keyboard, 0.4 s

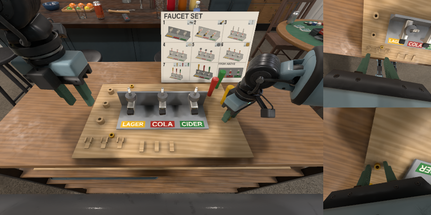R 262 410 286, 0 100 1, -87 1 -49, 35. L -208 244 222, 1 100 0, 100 -1 -7, 40. Base. Head 0 51. Camera 435, 0 78 63, 100 0 0

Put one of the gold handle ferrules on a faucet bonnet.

R> x35
